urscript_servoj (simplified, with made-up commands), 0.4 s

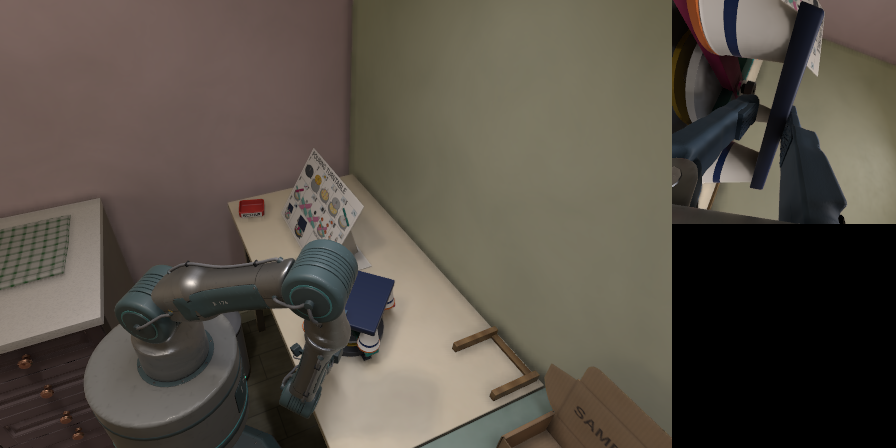R joints 27 58 136 94 91 -104, 437 74 144, 51 86 0, 0 0 100, 32. Torso joints 212. Base. Camera 305 -670 1022, 13 78 -61, 99 -16 0
servoj([0.4633, 1.0194, 2.3716, 1.6340, 1.5917, -1.8222])
rq_move(164)
set_torso([0.212])
set_base([0.000, 0.000, 0.0000])

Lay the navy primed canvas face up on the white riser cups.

servoj([0.4913, 1.0102, 2.3789, 1.6073, 1.5845, -1.8206])
